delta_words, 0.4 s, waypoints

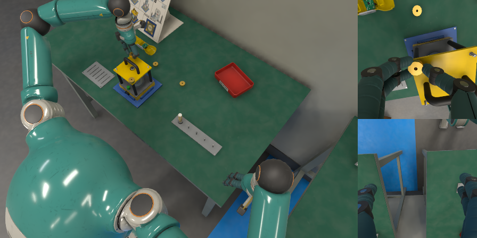R 184 765 138, 0 100 1, -76 -1 65, 126, tips 0 -75 146, 12 74 147, -12 74 147. L -211 816 724, 0 100 0, 54 0 -84, 13, tips 0 15 144, 12 -15 146, -12 -15 146. Base. Camera 968, -2 89 46, 100 2 0

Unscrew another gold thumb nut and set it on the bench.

R right 0i500500500 L right 1 up 1 away 2 ccw 51 close 13t500487495i500510497m500511496 B500500500
